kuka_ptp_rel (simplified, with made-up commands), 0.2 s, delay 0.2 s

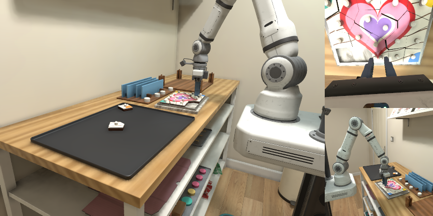R joints 26 20 129 0 30 -35, 414 -172 945, 0 0 -100, 15 -99 0, 26. Torso joints 538. Base. Camera 107 847 1200, 42 -85 -31, -89 -45 4

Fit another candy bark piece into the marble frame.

PTP_REL {A1 -6.36, A2 0.01, A3 -0.22, A4 -0.17, A5 0.19, A6 8.41}
